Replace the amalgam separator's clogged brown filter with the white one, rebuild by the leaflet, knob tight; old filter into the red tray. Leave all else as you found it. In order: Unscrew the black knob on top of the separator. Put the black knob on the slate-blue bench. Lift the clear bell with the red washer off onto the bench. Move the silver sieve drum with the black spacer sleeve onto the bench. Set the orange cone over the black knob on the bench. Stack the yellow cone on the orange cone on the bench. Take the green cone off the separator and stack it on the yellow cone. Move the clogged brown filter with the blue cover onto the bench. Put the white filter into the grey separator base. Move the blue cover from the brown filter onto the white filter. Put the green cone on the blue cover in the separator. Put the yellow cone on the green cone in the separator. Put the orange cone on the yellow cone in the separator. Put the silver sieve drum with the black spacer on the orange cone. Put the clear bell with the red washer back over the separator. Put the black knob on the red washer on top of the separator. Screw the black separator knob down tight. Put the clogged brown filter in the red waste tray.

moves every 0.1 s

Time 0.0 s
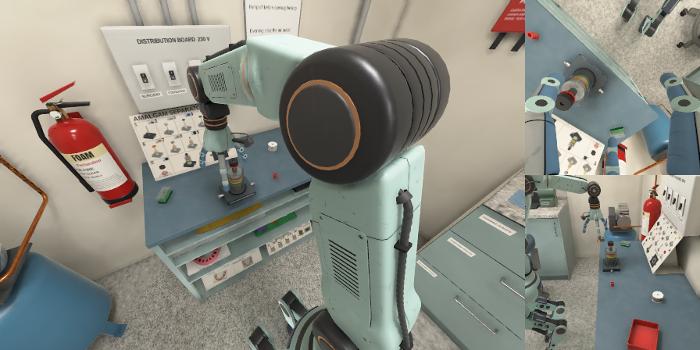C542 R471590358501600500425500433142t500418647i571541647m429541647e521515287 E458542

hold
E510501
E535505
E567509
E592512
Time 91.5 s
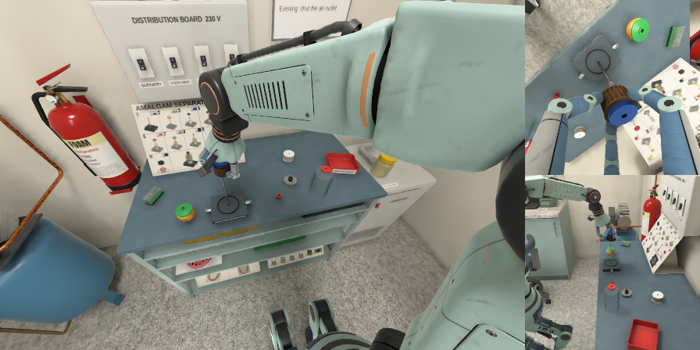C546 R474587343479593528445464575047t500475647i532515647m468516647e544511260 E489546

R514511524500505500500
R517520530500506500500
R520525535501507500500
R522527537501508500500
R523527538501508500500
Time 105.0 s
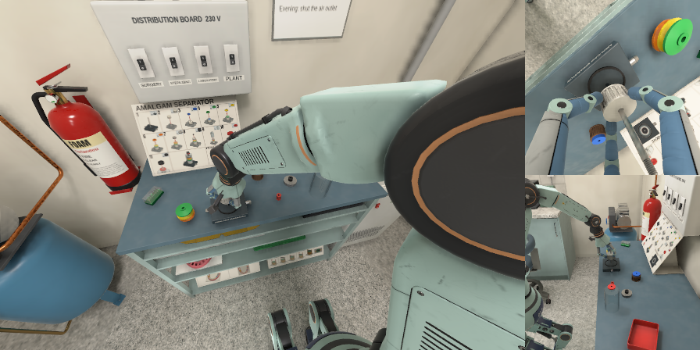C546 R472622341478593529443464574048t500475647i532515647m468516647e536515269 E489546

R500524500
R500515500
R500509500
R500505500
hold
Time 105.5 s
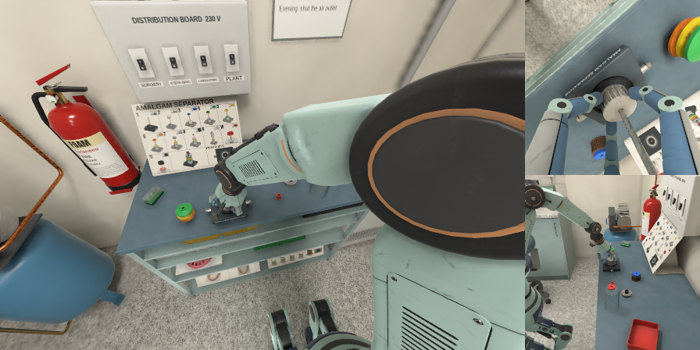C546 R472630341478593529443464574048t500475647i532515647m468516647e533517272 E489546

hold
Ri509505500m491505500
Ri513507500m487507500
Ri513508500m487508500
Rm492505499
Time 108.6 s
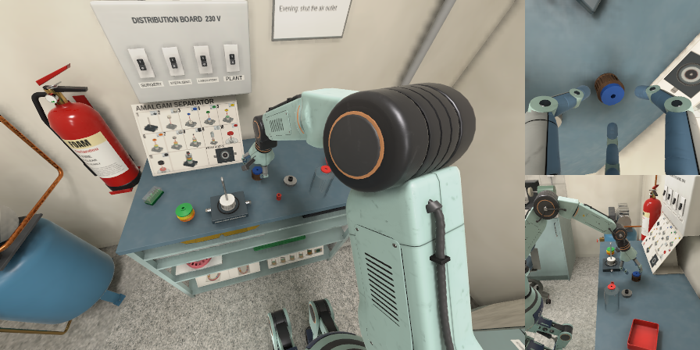C546 R498626383487593534467464587074t500455647i539522647m461522647e535527290 E489546

hold
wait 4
R500502499
R501506498500501500500
R501514498
R500520499
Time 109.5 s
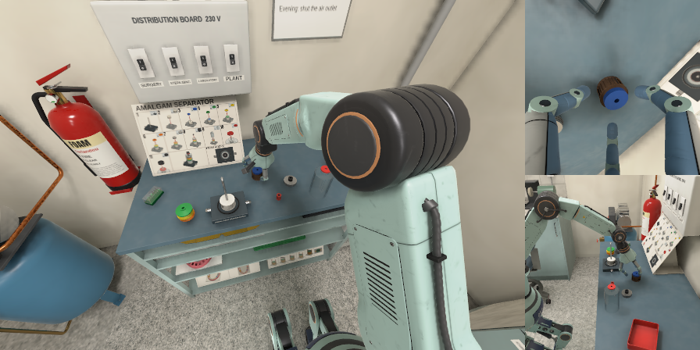C546 R498630382487593534467464587074t500455647i539522647m461522647e535528290 E489546

R500518499
R500511500
hold
R500501500
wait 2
Ri488493500m512493500
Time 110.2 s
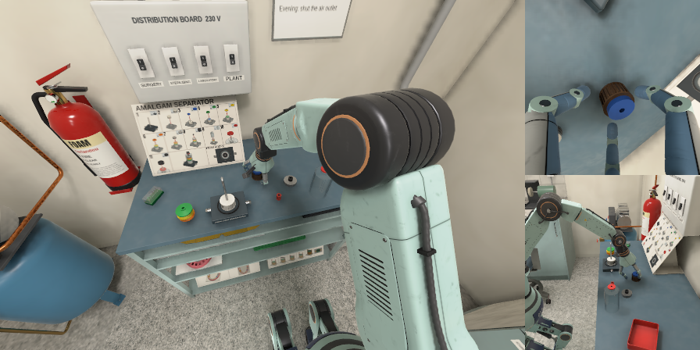C546 R498634382487593534468464587074t500455647i539522647m461522647e534529292 E489546

hold
Ri488493500m512493500
hold
Ri495497499m506497499
Ri492496498m509496498
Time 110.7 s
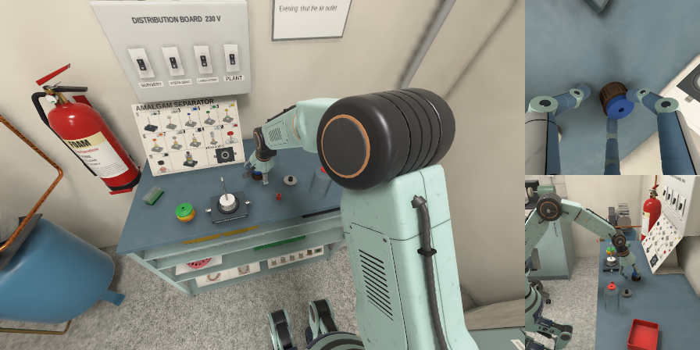C546 R498634382487593534468464587056t500455647i528515647m472515647e534529292 E489546

Ri490496497m511496497
Ri487496496m514495496
Ri485496495m516495495
Ri483497495m518495494
hold
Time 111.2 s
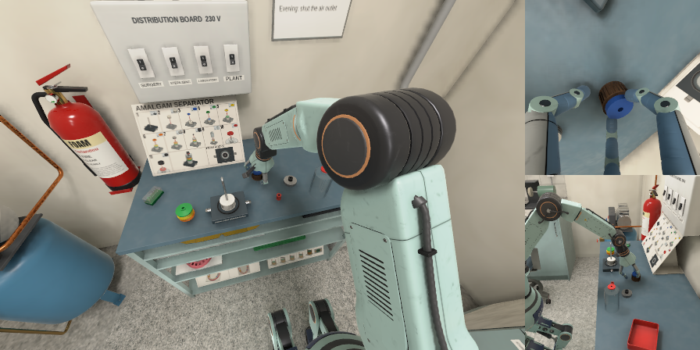C546 R498634382487593534468464587054t500455647i527514647m473514647e534529292 E489546

hold
R500494500
R500485499
R497472495
R493463489499499500500
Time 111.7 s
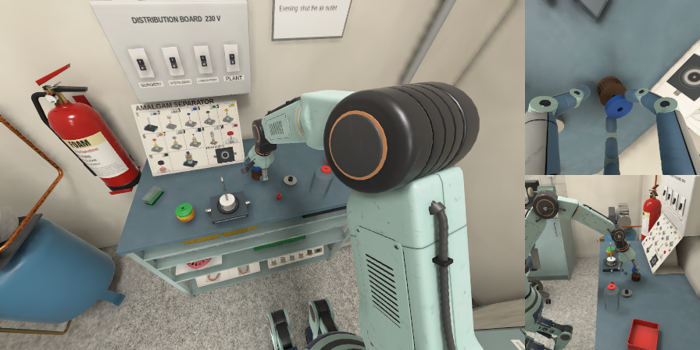C546 R497625381487593534467464587054t500455647i527513647m473513647e535527289 E489546

R487462479499496499500
R482466471500493499500
R479468465500492500500
R478468462499492500500
R477468462499492500500
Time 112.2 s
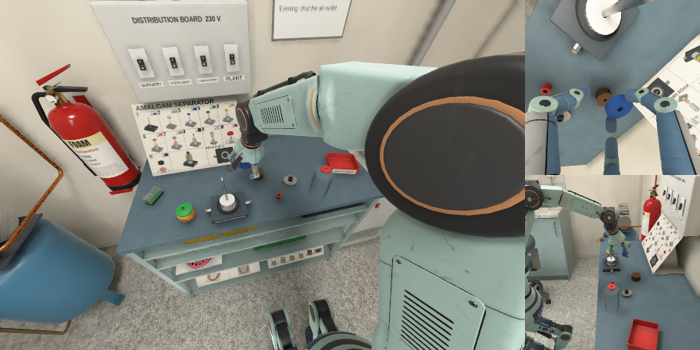C546 R486606363484593532456464583054t500455647i527513647m473513647e538517274 E489546

R476469462499492500500
R477469462500492500500
R477470463500492500500
R480475468499492501500
R484484474499493501500
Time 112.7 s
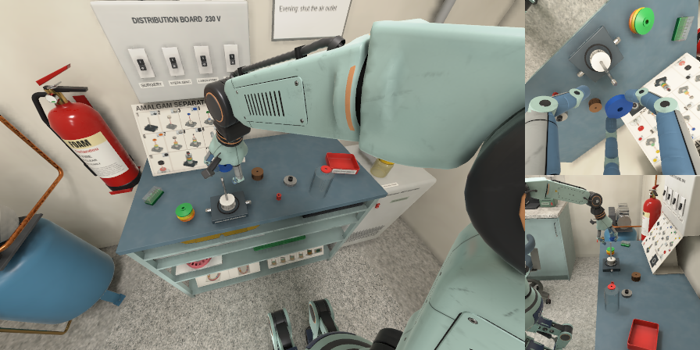C546 R474591344479593529445464575054t500455647i527513647m473513647e542512262 E489546

R490500483499496500500
R494514492
R497516497
R499511499
R500505500
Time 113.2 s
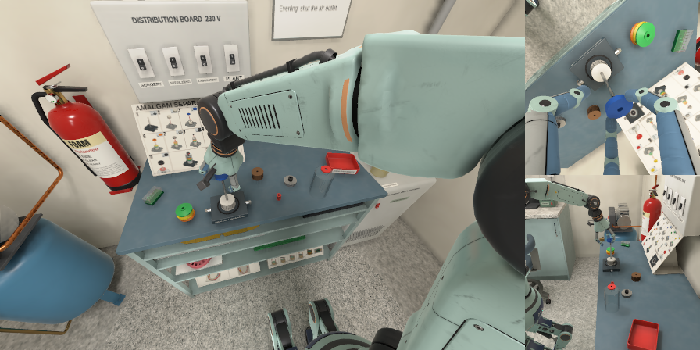C546 R472596341479594528443465574054t500455647i527513647m473513647e542512261 E489546

hold
hold
R500500500
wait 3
R500500500501500500500
R500501500502500501500
R500502500502500501500
